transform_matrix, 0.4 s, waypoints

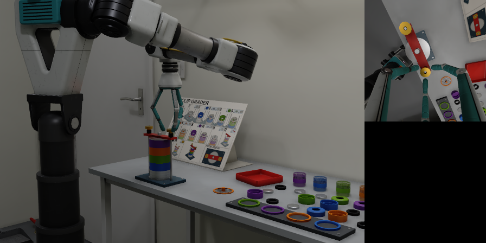R 466 -124 1008, 0 0 -100, 30 -95 0, 39, tips 0 -26 200, 23 13 199, -22 13 199. Base. Camera -1041 -951 1283, 88 45 -14, 46 -89 -1
matrix: 0.954 0.301 -0.002 0.466 0.301 -0.954 -0.002 -0.124 -0.003 0.001 -1.000 1.008; gripper: 0.039; thumb: 0.000 -0.026 0.200; index: 0.023 0.013 0.199; middle: -0.022 0.013 0.199
base: 0.000 0.000 0.000

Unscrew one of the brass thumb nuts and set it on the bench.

matrix: 0.955 0.298 -0.002 0.466 0.298 -0.955 0.000 -0.125 -0.002 0.000 -1.000 1.007; gripper: 0.028; thumb: 0.000 -0.017 0.200; index: 0.016 0.009 0.199; middle: -0.016 0.009 0.200
